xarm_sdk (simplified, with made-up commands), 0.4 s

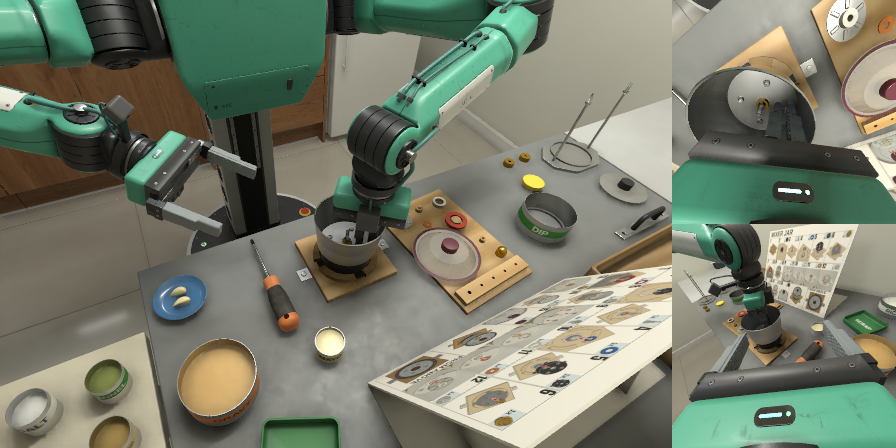R 510 -167 182, 63 73 -26, 76 -65 0, 110. L 582 24 63, 1 0 -100, 64 77 1, 8. Base. Camera 906 -230 550, -58 35 -74, 46 89 6
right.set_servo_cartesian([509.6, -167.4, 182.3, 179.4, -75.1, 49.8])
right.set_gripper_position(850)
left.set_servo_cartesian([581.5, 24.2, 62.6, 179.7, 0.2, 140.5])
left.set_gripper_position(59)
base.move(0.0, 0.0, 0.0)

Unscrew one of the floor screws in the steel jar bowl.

right.set_servo_cartesian([509.4, -167.4, 182.4, 179.2, -75.0, 50.0])
left.set_servo_cartesian([580.9, 24.7, 62.2, 180.0, -0.1, 192.9])
left.set_gripper_position(0)
